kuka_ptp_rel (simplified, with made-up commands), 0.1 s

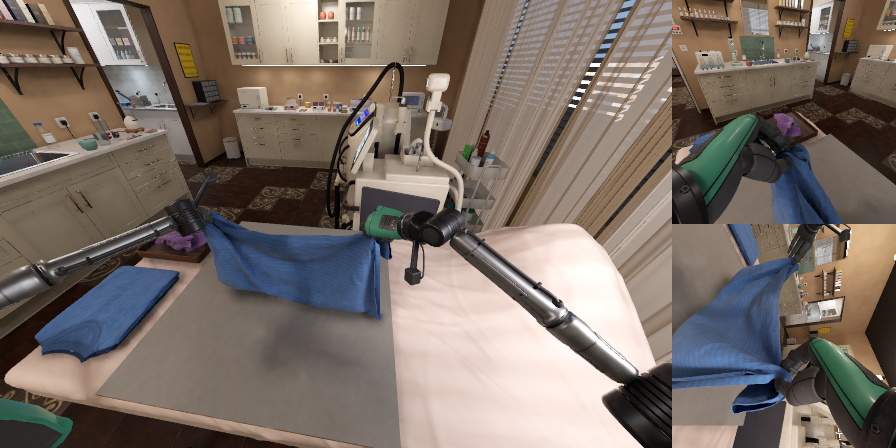R joints 46 32 -49 99 47 -48 -39, 580 -30 1117, 65 -1 -76, 20 97 16, 2, tips 17 43 122, 21 59 126, 4 59 125, -12 55 122, -28 56 109. L joints 47 68 -55 97 16 -68 128, 587 471 1121, 65 0 -76, -20 -96 -17, 2, tips 14 -40 123, 21 -57 125, 4 -59 125, -12 -54 122, -28 -55 109. Torso joints 423. Base. Head 8 35. Camera 90 12 1499, 81 11 -58, 14 -99 0

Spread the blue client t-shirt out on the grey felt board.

R: PTP_REL {A1 -0.99, A2 0.66, A3 -0.26, A4 0.99, A5 0.34, A6 -0.13, A7 0.15}
R: GRIP(0.0)
L: PTP_REL {A1 -1.09, A2 0.87, A3 -0.17, A4 1.05, A5 0.45, A6 -0.34, A7 0.73}
L: GRIP(0.1)
